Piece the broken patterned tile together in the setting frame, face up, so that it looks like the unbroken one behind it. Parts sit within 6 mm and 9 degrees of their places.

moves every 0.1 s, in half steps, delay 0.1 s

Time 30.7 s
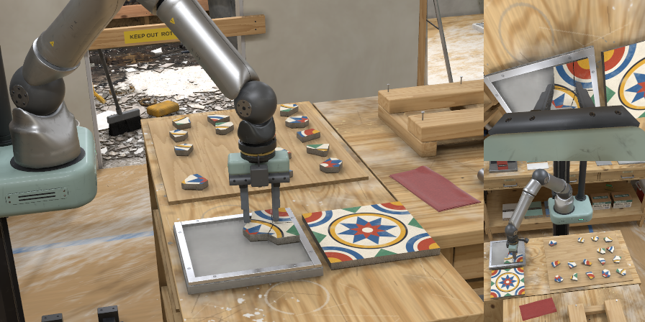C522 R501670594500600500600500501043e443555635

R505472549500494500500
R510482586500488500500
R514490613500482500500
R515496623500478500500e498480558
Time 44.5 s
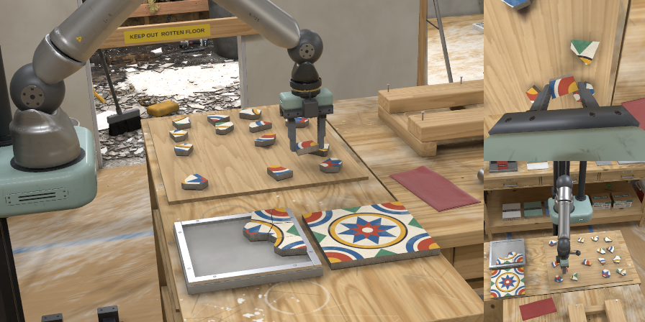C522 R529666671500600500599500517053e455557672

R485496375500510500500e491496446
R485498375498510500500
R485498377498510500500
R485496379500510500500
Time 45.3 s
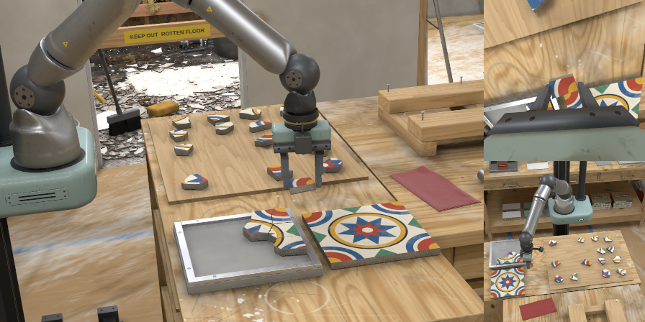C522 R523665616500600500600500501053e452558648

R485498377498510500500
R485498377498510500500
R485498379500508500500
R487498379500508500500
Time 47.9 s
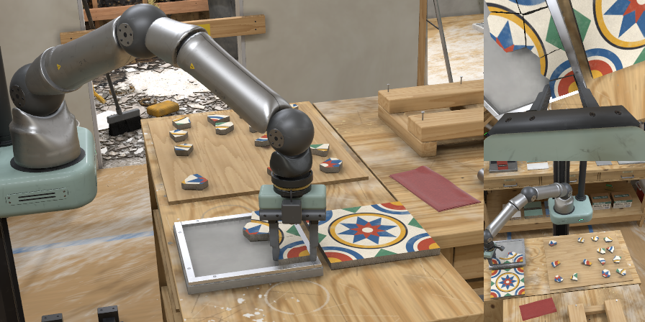C522 R515672560500600500599500488053e452582617

hold
R500500500500500500510
R500500500500500500505
hold
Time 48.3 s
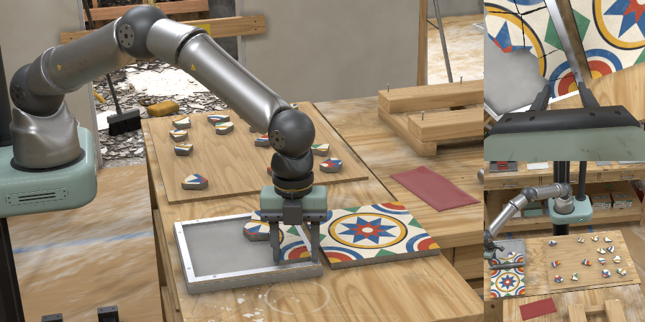C522 R515672560500600500599500488063e452582617

hold
hold
hold
R500484500
R497468508500500500497
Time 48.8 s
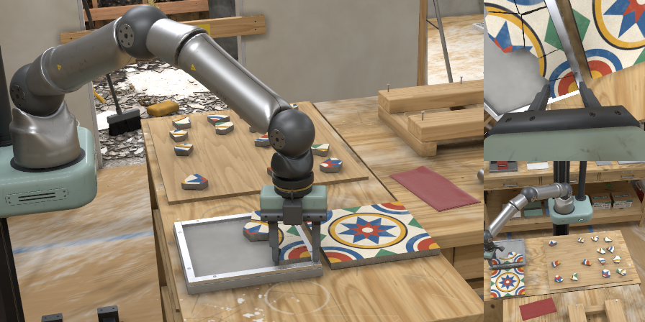C522 R515672560500600500599500488058e452582617

R484462540500498500500
R473468579500496500500
R463478606500494500500
R457492617500490502500
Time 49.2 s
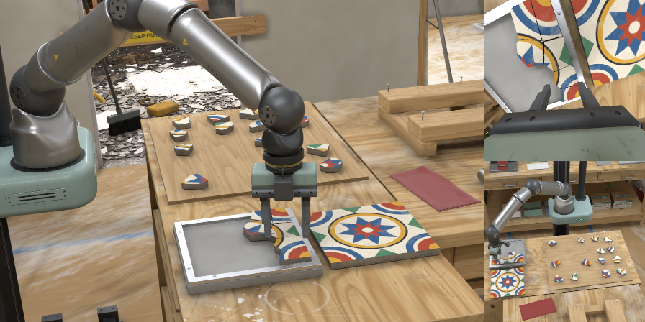C522 R511664572501600500599499490055e449570623

R455498621502488502500
R457500621502488500500
R455500621500488500500
R455500623500488502500
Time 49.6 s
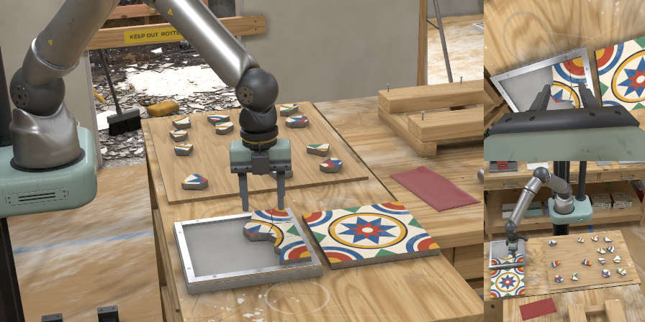C522 R503664595501600500600499497055e441553637

R455500621502490502500
R457502621502490500500
R457500621500488500500e467464560
R457500621500488502500e469468560
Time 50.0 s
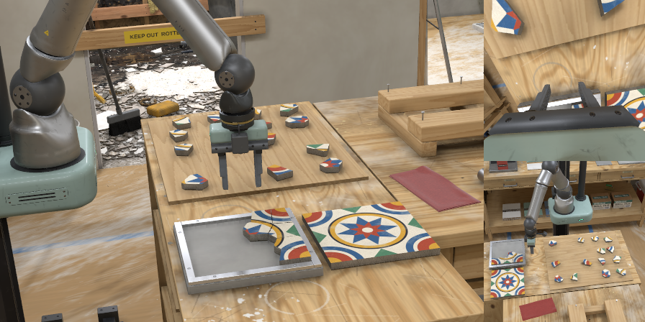C522 R492664625501600500600499507055e433543649

R457500621502488502500
R455500621502488500500
R455500621500490500500
R457500621500490500500
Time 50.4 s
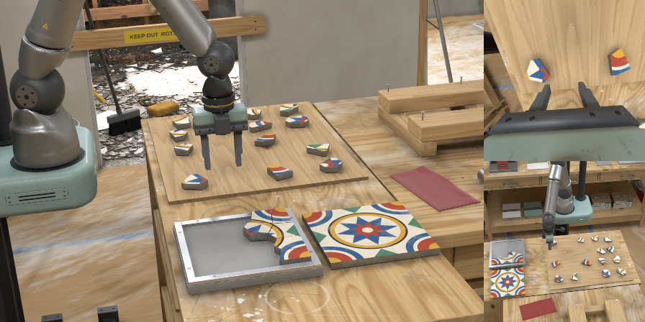C522 R482664652501600500599499516055e425536662

R459500621502488502500
R457500621502488502500
R455500621500488500500
R455500621500488500500
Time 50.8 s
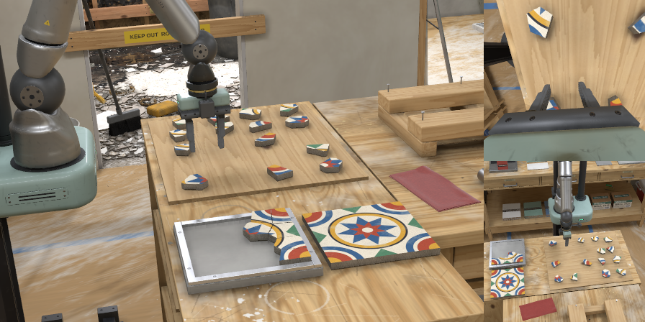C522 R473664676500600500597500524055e419533671

R457500621502488500500
R457500621502490500500
R457500619502490500500
R460504616500490500500
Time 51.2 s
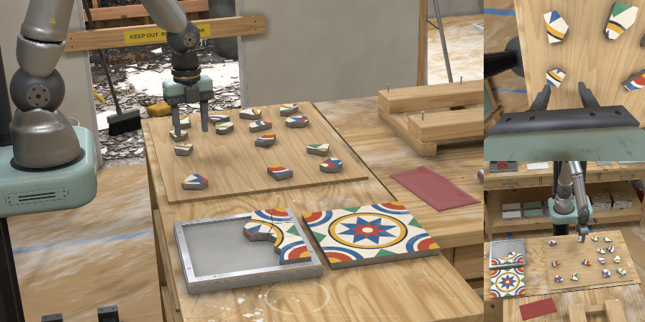C522 R462664706501600500594499533055e415532680

R464508600500492502500
R471512579502494502500
R483514550
R490514527
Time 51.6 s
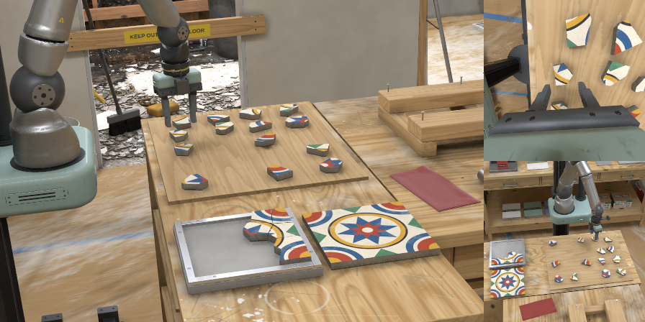C522 R455666727500600500592500538055e416534689

R496510512
hold
hold
hold
hold
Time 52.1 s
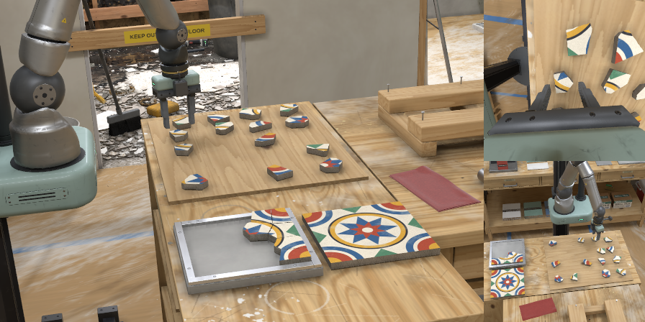C522 R454668729500600500593500538055e418535691

R500510500
R500520498
R500526498
R500526500
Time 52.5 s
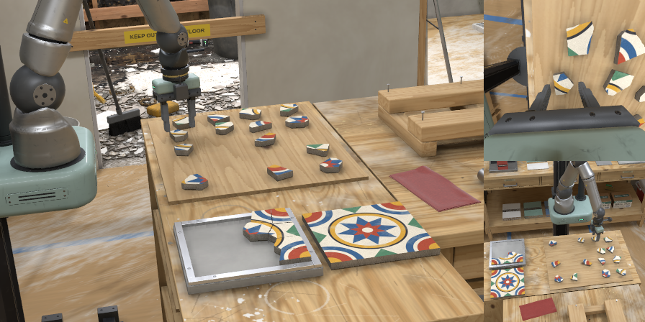C522 R454671729500600500592500538055e420536692

R500520500
R500512500
R500506500
hold
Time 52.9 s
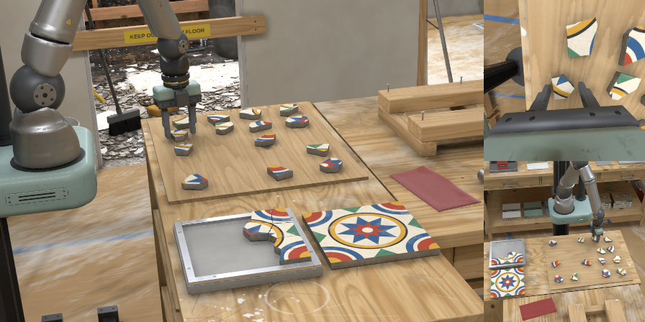C522 R454675729500600500593500538055e423538694

hold
R498500500500500500475
hold
R500500500
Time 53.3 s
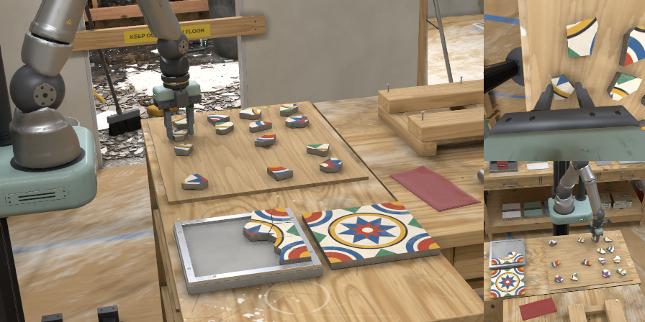C522 R454675729500600500593500538041e423538694

hold
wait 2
R500486500
R501472494500502500500
R507464465500510500500
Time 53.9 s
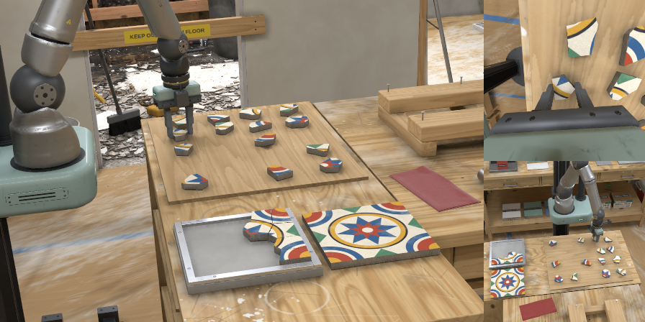C522 R454674729500600500593500538041e422538694

R518464430500520500500
R524474402500540500500
R526488387498558500500
R529496381498566500500
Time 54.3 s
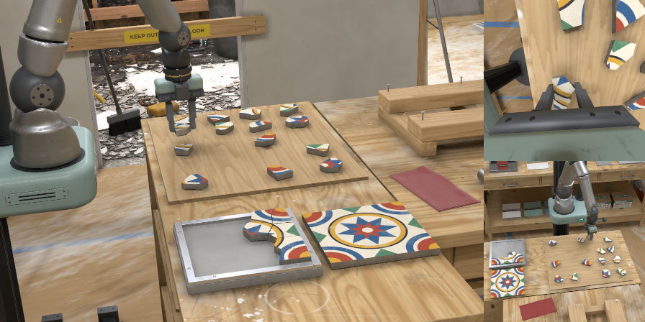C522 R457667718500600501596500527041e416533685

R529498379500566500500
R527498381500566500500
R527498381498566500500
R527496381498566500500
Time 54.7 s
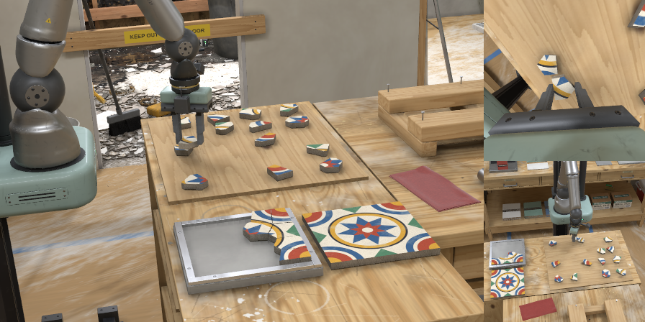C522 R463666688500600501596500471041e415532677

R527496381498566500500e515504480
R527498381500566500500e521508481
R528498383500566500500e528512476
R529498381498566500500e532514472
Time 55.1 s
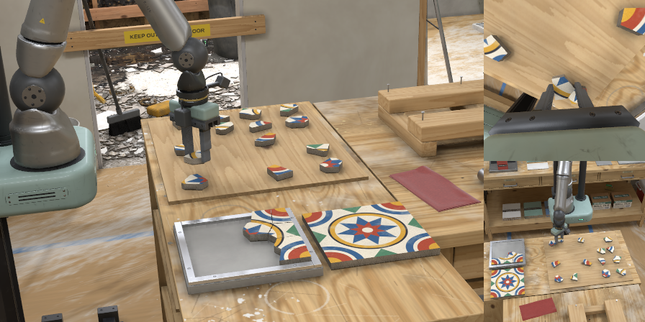C522 R469665662500600500569500428041e418533671

R527498381498566500500
R529496381498566500500
R527496381500564500500
R527498383500564500500
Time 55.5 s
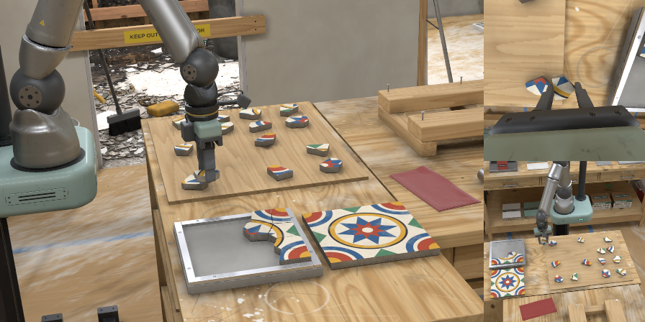C522 R476665635500600500524500403041e426536664

R528498383498566500500
R528498387498564500500
R525498390500560500500
R521502406500544500500
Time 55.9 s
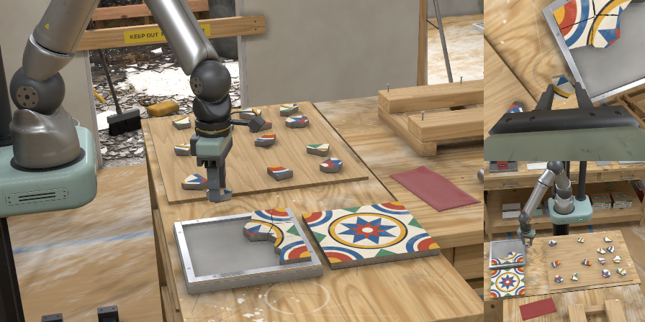C522 R482664609500600500474500403041e436543656

R516504428498528500500
R511506451498514500500
R508506473
R504506488
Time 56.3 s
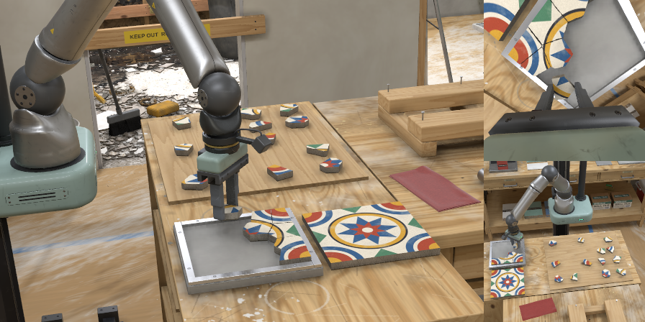C522 R485665592499600500452499412041e443550649

R500502498500500498500
hold
hold
hold
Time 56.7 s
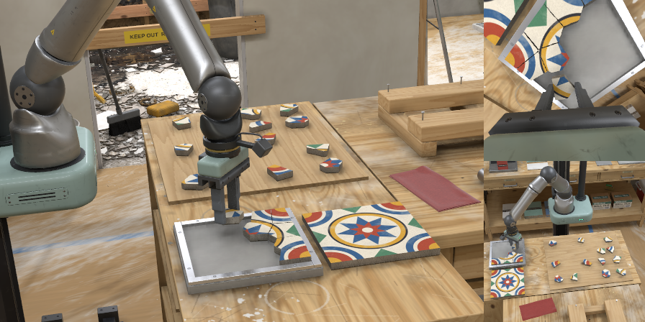C522 R486666591500600500451500413041e443550647

R502506500
R504512503
R504516503
R502516500
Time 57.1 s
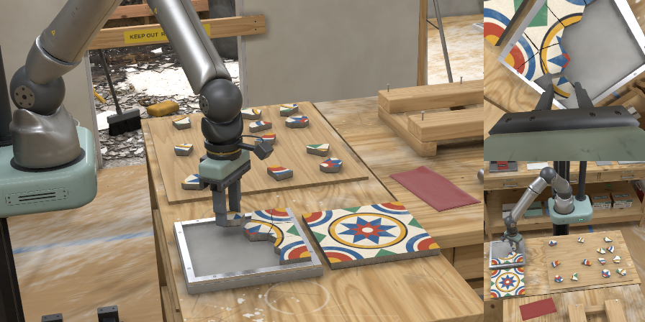C522 R486667591500600500451500413041e444551647

R500514500
R500512500
R500512500
R502512498
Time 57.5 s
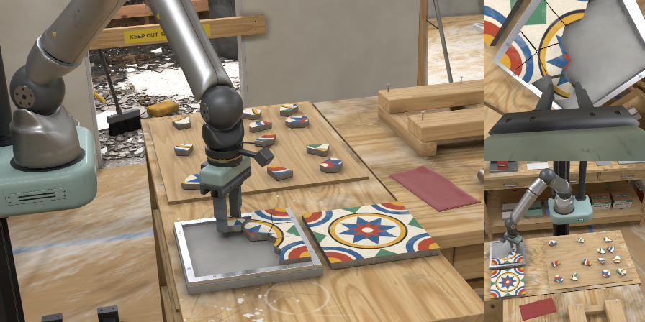C522 R486670591500600500452500413041e445553646

R502508500
R500502500
hold
hold
R500500500500500500510
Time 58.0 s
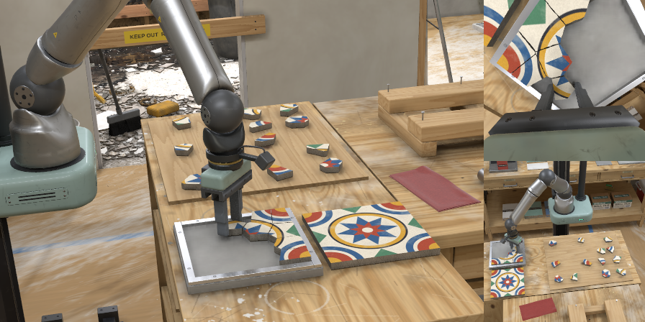C522 R487672591500600500452500413041e446554646

R500500500500500500505
hold
hold
hold
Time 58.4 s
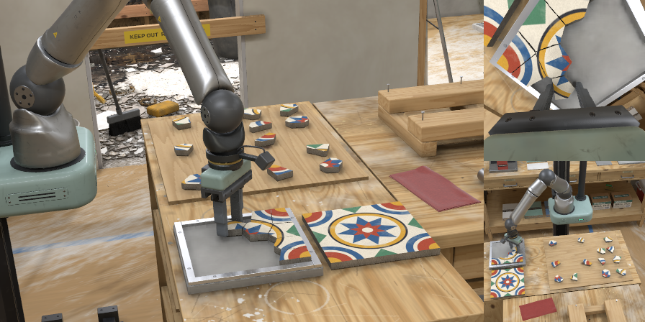C522 R487672591500600500452500413046e446554646

hold
R500484500
R505468507500500500518
R525464536500504500500
R549470569500510502500
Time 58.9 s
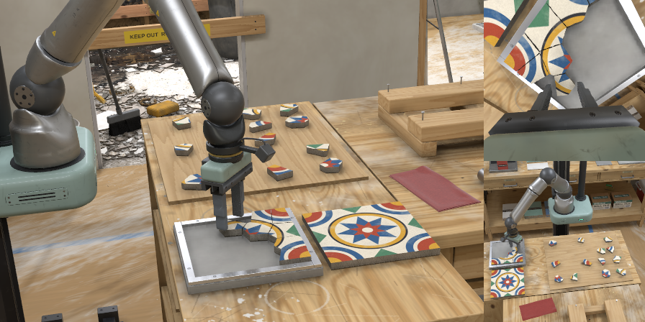C522 R488667592500600500451500413063e445552647

R566482592500516502500e517500565
R573492601500520500500e523506568
R576498606500520500500
R576500606500520500500
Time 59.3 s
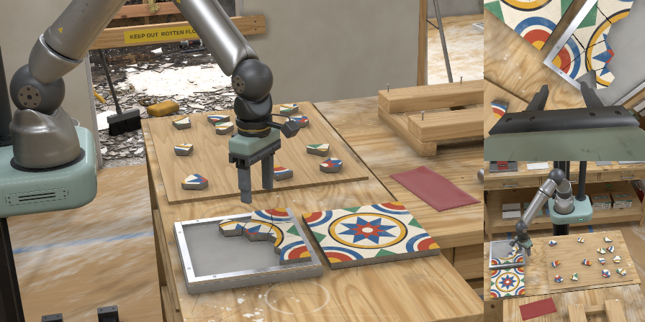C522 R502664613500600500440500420064e447551660

R576502606500522500500
R576500606500522498500
R576500606500520498500
R576500604500520500500
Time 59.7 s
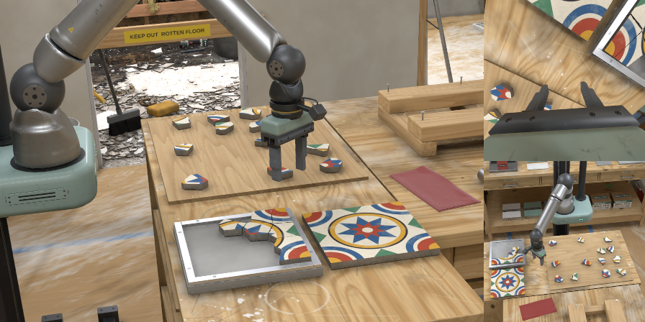C522 R519664637500600500428500431064e453556673

R576502604502520500500
R571504599502520500500
R561508587500516500500
R551512572500512498500
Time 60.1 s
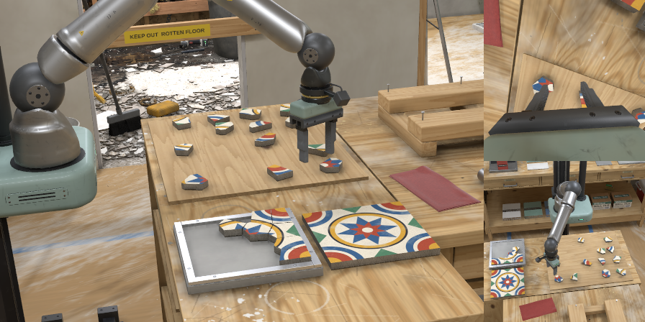C522 R534664656499600500419499441064e459564684

R532514545500508498500
R517514523
R509510509
hold
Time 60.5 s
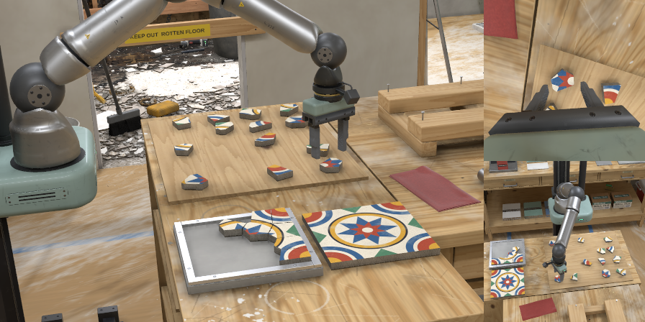C522 R542668668499600500416499446064e463570689

hold
hold
hold
R500510500
R500520500500498500500
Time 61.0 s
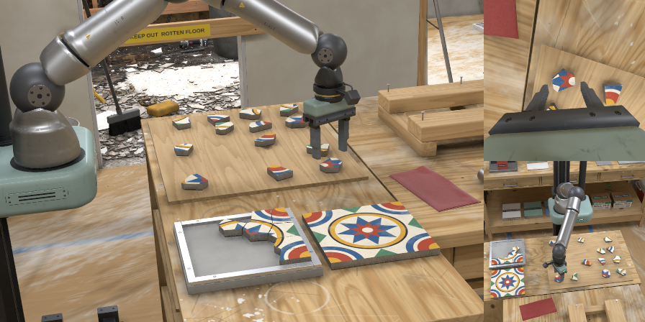C522 R542668668500600500416500446064e463571689

R500526500
R500526502
R500522502
R500514500
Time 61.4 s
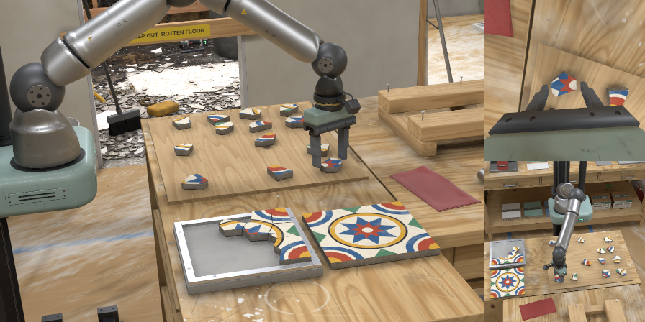C522 R542673668500600500416500445064e464573689

R500506500
hold
R500500500500500500475
hold
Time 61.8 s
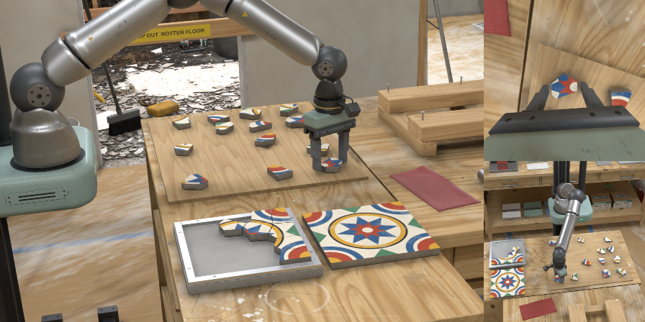C522 R542675668500600500416500445059e465574689

hold
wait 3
R500486500
R497470495500498500500e492486503
R480462469500484500500e483470490
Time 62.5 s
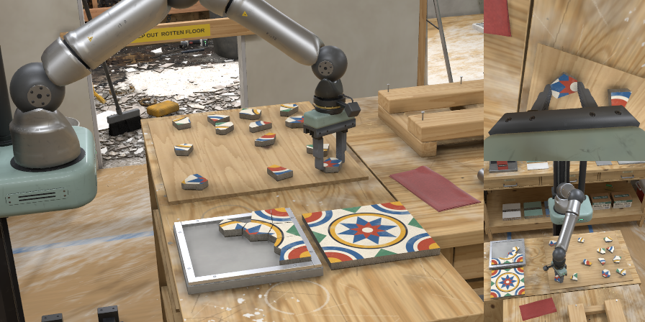C522 R542674668500600500416500445050e464573689

R460462436500468500500
R446474410500448500500
R438488396500432500500
R434496392500426500500
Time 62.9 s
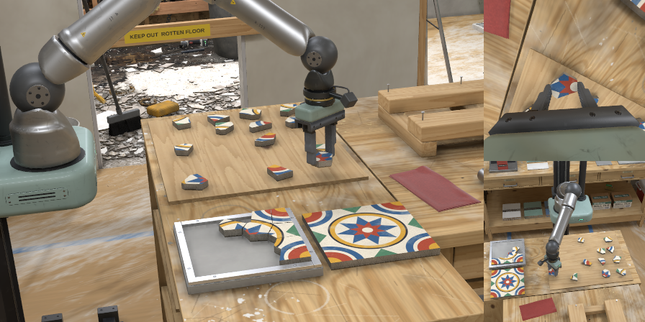C522 R534666656500600500432500427050e460564683

R434494392500424502500
R434494394500422502500
R434496394500422500500
R434496392500422500500
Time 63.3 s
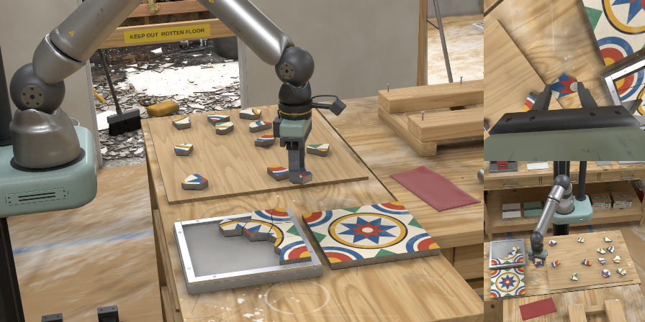C522 R520665632500600500483500401050e453556666

R436496394500424500500
R436496394500424500500
R436494394500424500500
R436496396498426500500
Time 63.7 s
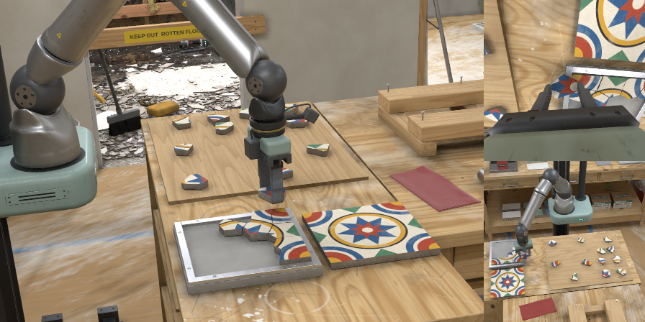C522 R505665608500600500541500409050e445552649

R439498403498430500500
R449500416500442500500e475504450
R459504434500458500500
R474506456500478500500
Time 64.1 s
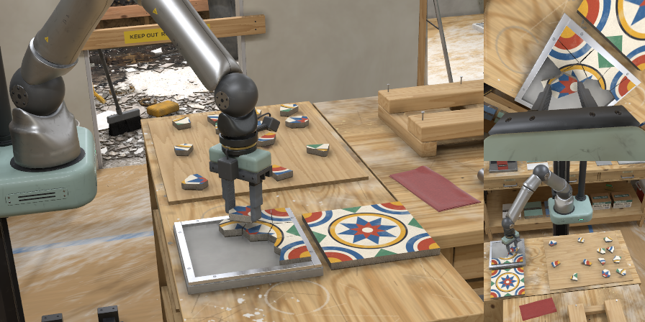C522 R492664587500600500580500441050e438551635

R484506473500492500500
R493506489
hold
hold
